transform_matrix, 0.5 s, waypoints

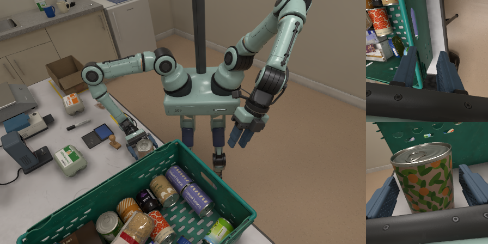R 294 -249 63, 78 63 0, 63 -78 0, 94. L 429 130 278, 22 -35 -91, -33 85 -41, 33. Camera 916 43 842, -72 -12 -69, -8 99 -9
right matrix: 0.005 0.631 0.776 0.294 -0.001 -0.776 0.631 -0.249 1.000 -0.004 -0.003 0.063; gripper: 0.094
left matrix: -0.916 -0.333 0.222 0.429 -0.394 0.850 -0.351 0.130 -0.072 -0.409 -0.910 0.278; gripper: 0.033

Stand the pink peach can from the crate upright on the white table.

right matrix: 0.006 0.631 0.776 0.249 -0.001 -0.776 0.631 -0.286 1.000 -0.004 -0.004 0.136
left matrix: -0.916 -0.333 0.222 0.429 -0.394 0.850 -0.350 0.130 -0.072 -0.409 -0.910 0.278
